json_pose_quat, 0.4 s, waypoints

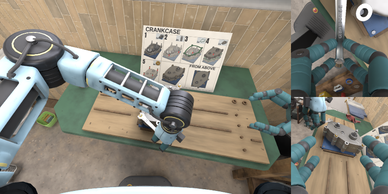R 318 -333 252, 26 93 -27, 93 -16 34, 70, tips 18 -43 129, 19 43 130, -19 43 129, -19 -43 130. L 277 -74 119, 1 0 -100, 69 -73 0, 6, tips 18 11 130, 19 -11 130, -19 -14 131, -19 14 131. Base. Head 0 55. Camera 124 -3 605, 57 0 -82, 0 -100 0
{"right": {"position": [0.318, -0.333, 0.252], "rotation": [0.274, -0.537, -0.588, -0.540], "gripper": 0.070, "thumb": [0.018, -0.043, 0.129], "index": [0.019, 0.043, 0.130], "middle": [-0.019, 0.043, 0.129], "ring": [-0.019, -0.043, 0.130]}, "left": {"position": [0.277, -0.074, 0.119], "rotation": [0.000, -0.929, -0.370, -0.004], "gripper": 0.006, "thumb": [0.018, 0.011, 0.130], "index": [0.019, -0.011, 0.130], "middle": [-0.019, -0.014, 0.131], "ring": [-0.019, 0.014, 0.131]}, "base": [0.000, 0.000, 0.000], "head": [0.000, 0.961]}

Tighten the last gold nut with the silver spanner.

{"right": {"rotation": [0.273, -0.537, -0.588, -0.540], "thumb": [0.019, -0.043, 0.130], "middle": [-0.019, 0.043, 0.130]}, "left": {"position": [0.242, -0.011, 0.119], "rotation": [0.003, -0.994, -0.105, -0.002], "gripper": 0.000, "thumb": [0.018, -0.012, 0.118], "index": [0.019, 0.027, 0.101], "middle": [-0.019, 0.025, 0.104], "ring": [-0.019, -0.025, 0.103]}, "base": [0.000, 0.000, 0.001], "head": [0.002, 0.961]}
